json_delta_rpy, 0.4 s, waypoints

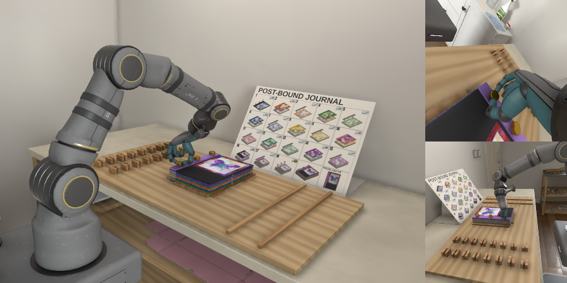R 451 65 888, 1 -1 -100, -23 97 -1, 7, tips 13 25 90, 16 52 91, 6 37 57. Base. Camera -265 -634 1254, 75 60 -28, 64 -77 5

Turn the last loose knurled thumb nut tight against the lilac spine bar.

{"arm": {"position": {"x": -0.6, "y": -0.7, "z": -0.1}, "rotation": {"roll": 0.5, "pitch": 0.4, "yaw": -58.8}, "grip": 0.00, "thumb": {"thumb_x": 4.0, "thumb_y": 15.1, "thumb_z": -7.2}, "index": {"index_x": 1.4, "index_y": -12.6, "index_z": -6.2}, "middle": {"middle_x": 0.0, "middle_y": 0.0, "middle_z": -2.8}}, "base": {"forward": 0.0, "left": 0.2, "turn_left": 0.0}}
